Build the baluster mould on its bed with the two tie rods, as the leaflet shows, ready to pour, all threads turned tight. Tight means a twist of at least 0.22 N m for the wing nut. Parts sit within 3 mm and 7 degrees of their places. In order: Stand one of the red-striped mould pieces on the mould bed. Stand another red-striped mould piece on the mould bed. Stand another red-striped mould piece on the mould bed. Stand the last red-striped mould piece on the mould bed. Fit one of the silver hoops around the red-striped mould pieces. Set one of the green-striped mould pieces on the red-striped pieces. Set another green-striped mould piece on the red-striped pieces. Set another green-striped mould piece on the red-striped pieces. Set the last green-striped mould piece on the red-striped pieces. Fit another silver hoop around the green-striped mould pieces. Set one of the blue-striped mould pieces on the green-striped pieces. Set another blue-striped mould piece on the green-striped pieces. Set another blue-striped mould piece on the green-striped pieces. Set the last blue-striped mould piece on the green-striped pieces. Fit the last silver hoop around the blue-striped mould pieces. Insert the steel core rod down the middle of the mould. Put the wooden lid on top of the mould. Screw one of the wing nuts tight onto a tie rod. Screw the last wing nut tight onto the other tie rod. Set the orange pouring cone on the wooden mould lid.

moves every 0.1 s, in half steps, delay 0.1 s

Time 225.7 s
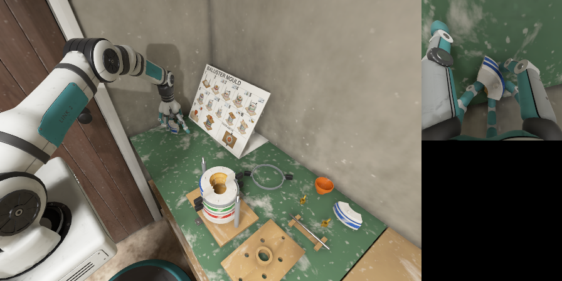C541 R441654460498600498421499561114t500392637i533489647m520527647r469544647l478493648e425540375

Ri496501499m498498499l507502499
Ri494502498m497496499l507502498
Ri492503497m496495498l508502498
Ri491503496m496494498l508502497
Ri490503496m495494497
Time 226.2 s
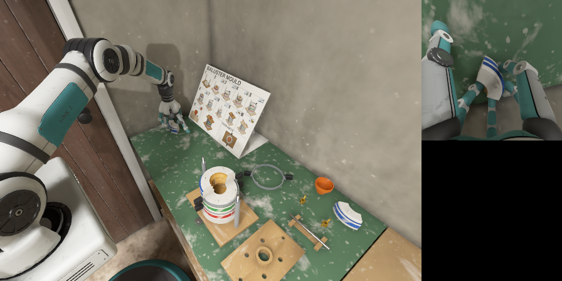C541 R441654460498600498421499561113t500392637i531490647m519526647r469544647l481494649e425540375

Ri489503496m495494497
R501498496
R502492494500504500500
R506480487500510500500
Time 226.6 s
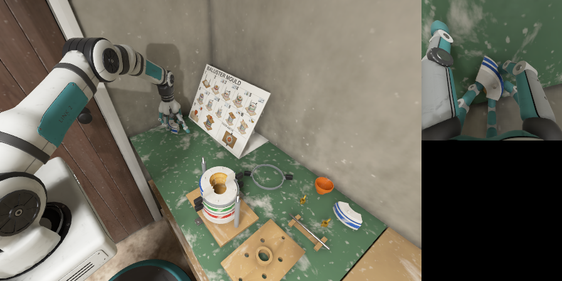C541 R441654460498600498421499561112t500392637i529490646m517525647r469544647l480494650e425540375

R517450470500526500500
R527420451502546501500
R537400433502562501500
R542394422500570500500
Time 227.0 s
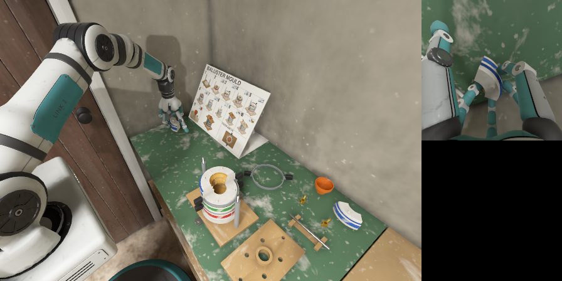C541 R444645455497600499434499575112t500392637i527491646m516524646r469544647l479494650e426529370

R546392420498574499500
R546392420498576499500
R546394420498576499500
R546400420498576499500
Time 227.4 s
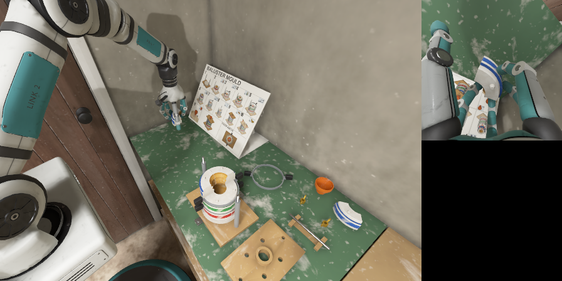C541 R454623439498600501482499598111t500392637i527491646m516524646r469544647l479494650e428507354

R547422418498578499500
R548448417498580499500
R548472417497580501500
R548488417497578501500
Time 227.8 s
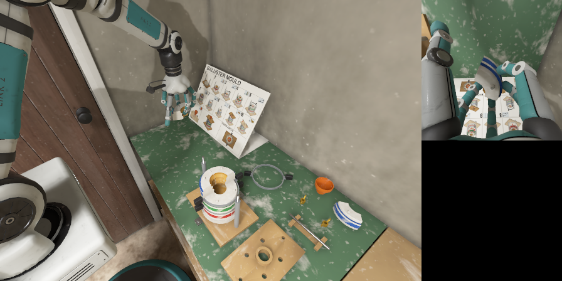C541 R463607421499600502539499592111t500392637i527491646m516524646r469544647l479494650e428494339

R548496417498578499500
R548498417498578499500
R548498417498578499500
R546498415498578499500
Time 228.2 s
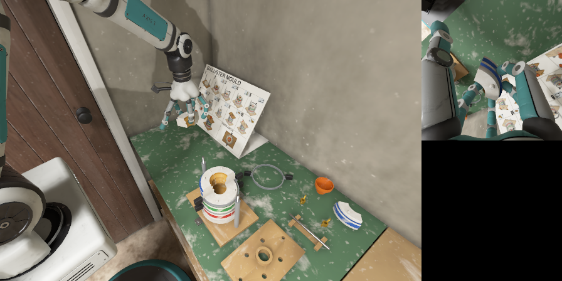C541 R474605404500600501583499555111t500392637i527491646m516524646r468544647l479494650e429489329

R545498417497580501500
R547496418497580501500
R547496418498578499500
R548498417498578499500
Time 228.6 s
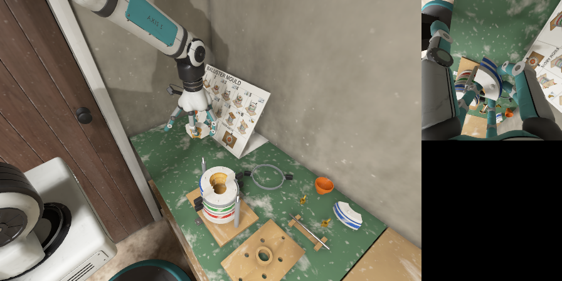C541 R484605387500600500600500500111t500392637i527491646m516524646r469544647l479494650e431486321

R546498415497578501500
R548498417499578502500
R548498417499578502500
R548498417498580499500
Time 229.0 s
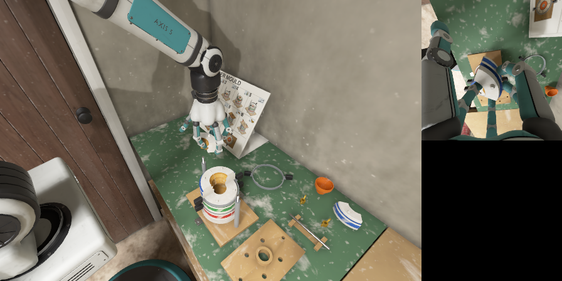C541 R494606369499600499583501445111t500392637i527491646m516524646r469544647l479494650e432484314

R545498417498580499500
R544500419499578502500
R542514422499572502500
R538530432498562499500
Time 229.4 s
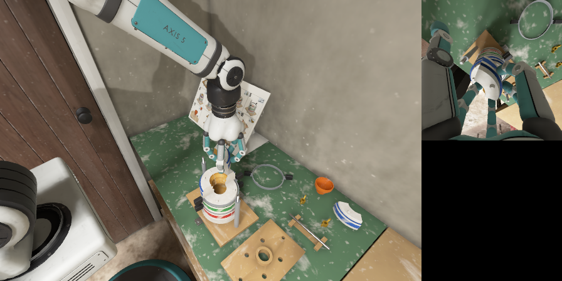C541 R504606352497600500538501408111t500392637i527491646m516524646r469544647l479494650e435484308

R525534454498542499500
R514526476500522500500
R504514491500508500500
hold
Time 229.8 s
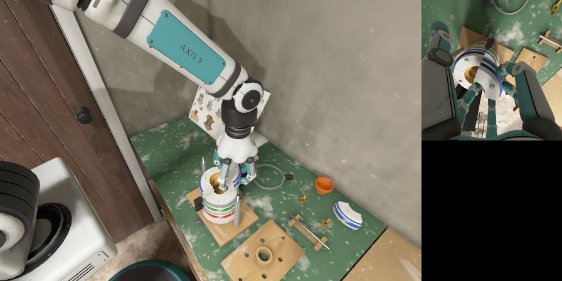C541 R510612342497600500506500400111t500392637i527491646m516524646r469544647l479494650e440486307

hold
hold
hold
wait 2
R499500497503500507500
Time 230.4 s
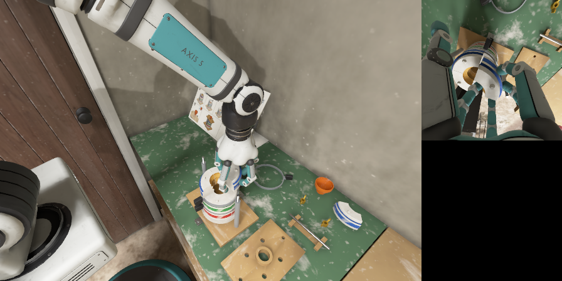C541 R510613342497600500505500400111t500392637i527491646m516524646r469544647l479494650e440486307

R501506496504502512500
R502516497503502509500
R499524497
R498530499
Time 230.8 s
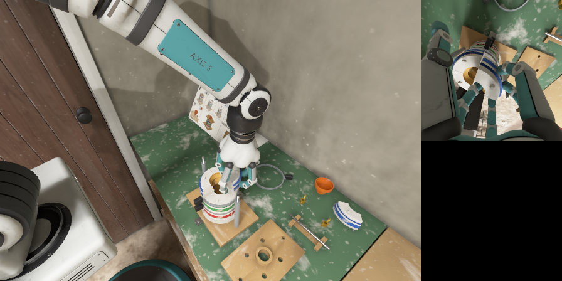C541 R510615341491600502504502400111t500392637i527491646m516524646r469544647l479494650e444487308

R497532498
R498530499
R498526499
R496518499
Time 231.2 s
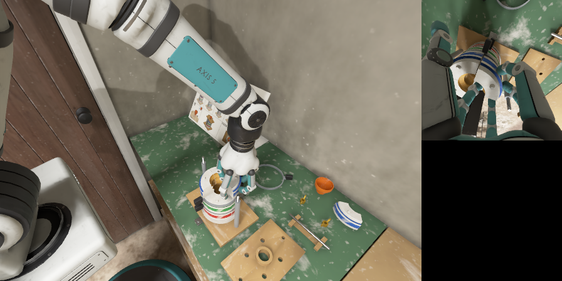C541 R510622341491600502504502400111t500392637i527491646m516524646r469544647l479494650e448490310

R494512498
R496508499
R498506499
R498502499
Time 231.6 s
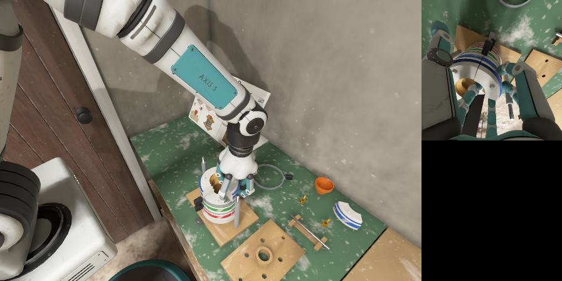C541 R509625342491600502504502400111t500392637i527491646m516524646r469544647l479494650e449491311

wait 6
R498498499
hold
hold
Rt500516508i506498499m504505499r503496499l495498500
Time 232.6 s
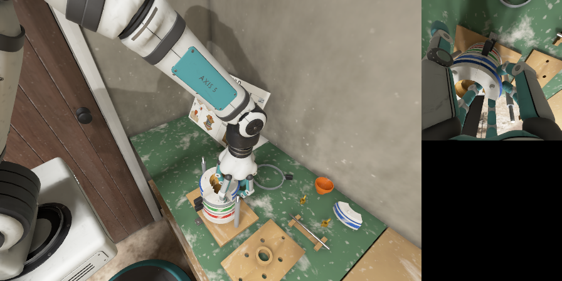C541 R509626342491600502504503400111t500392637i527491646m516524646r469544647l479494650e449491311

Ri505498499m506508502
Rt500512506i505498499m507510503l495498500
Ri505498501m507510503l495498499
Ri502500501m507508501l495498499
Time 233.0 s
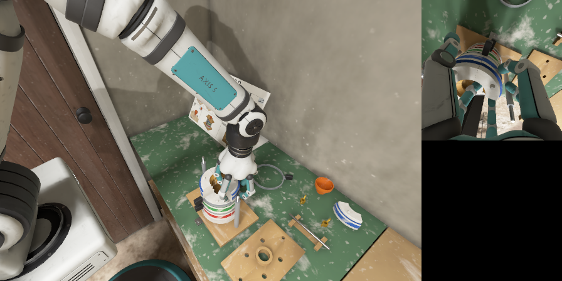C541 R509626342491600502504503400105t500407645i532489645m522532648r471540646l474492650e449491311

Rm506507500l495498499
Ri499501501m506507499l495498499
Rm506507499l495498499
Rm506508499l495498499
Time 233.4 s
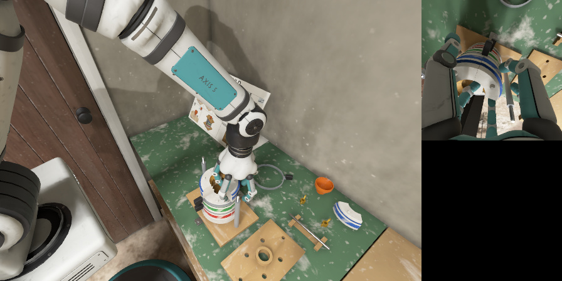C541 R509626342491600502504503400112t500407646i533489646m530541648r471540646l469490649e449491311

Rm506508499l495498499
Rm506508499l495498499
Rl496499499
hold
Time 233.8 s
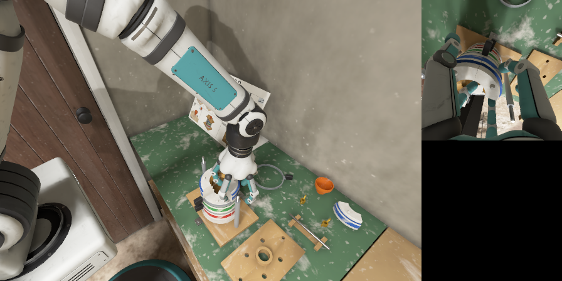C541 R509626342491600502504503400120t500407646i533489647m537550647r471540646l463488647e449491311

R498490499
R499476497m501501500
R507448497
R519428496
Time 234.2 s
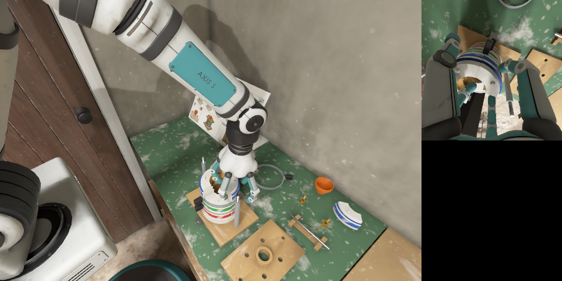C541 R509622342491600502504503400122t500407646i533489647m538552647r471540646l461487647e448490310

R550428492501498496500
R584446488501496491500
R611470487501496491500
R624488486502498489500
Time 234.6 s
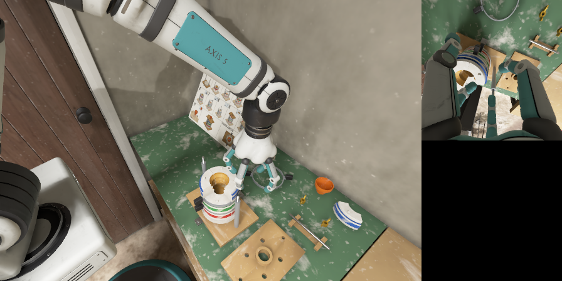C541 R523609340495600503506503400122t500407646i533489647m538552647r471540646l461487647e446488308

R630498485502498489500
R628502484503496488500
R627516485503496488500
R625532484502496487500
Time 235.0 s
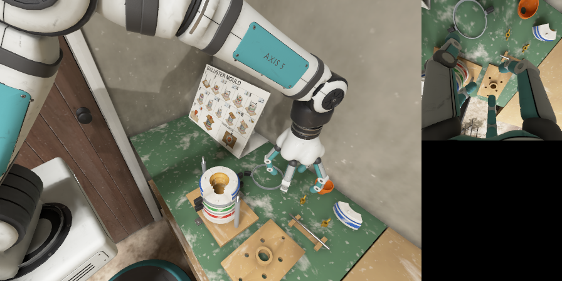C541 R551609338502600504509504400122t500407646i533489647m538552647r471540646l461487647e461498308

R620556485502496487500
R611576487503496488500
R606588488503496488500
R603590489502498489500
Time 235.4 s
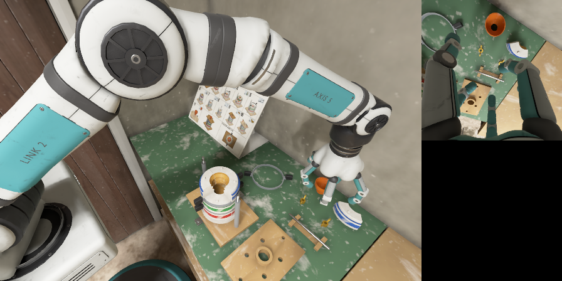C541 R576622335509599506512505401122t500407646i533489647m538552647r471540646l461487647e478515309

R592580491502498489500
R580572491502498489500
R564556494503498492500
R541540496502498494500
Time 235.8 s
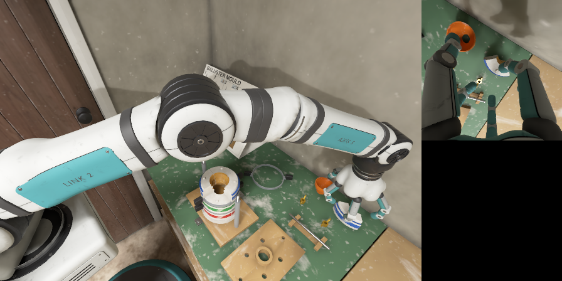C541 R595639333515599508514506401122t500407646i533489647m538552647r471540646l461487647e490541309

R523520498
hold
hold
R497498501
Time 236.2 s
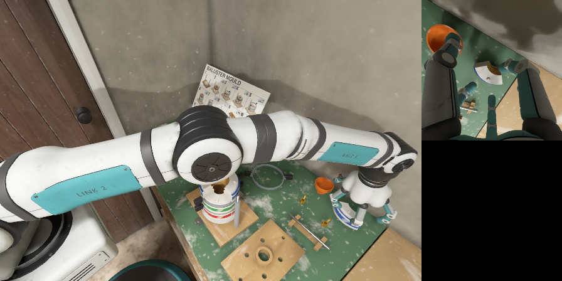C541 R600643332517598508515506401122t500407646i533489647m538552647r471540646l461487647e493553308

hold
hold
hold
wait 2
R496496499
